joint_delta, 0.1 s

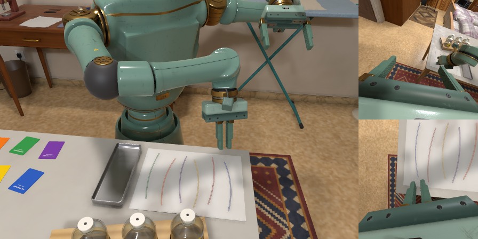R joints 104 13 -92 95 -149 114 67, 565 -32 53, 31 -13 -94, -38 -93 1, 13. L joints 78 70 -33 138 97 -81 -121, 513 212 268, 72 -45 -53, -52 -86 2, 110. Torso joints 177. Camera 974 -434 544, -68 43 -59, 53 85 0

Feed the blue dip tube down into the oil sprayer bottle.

R500501497494504493501500 L499500500500499500500500
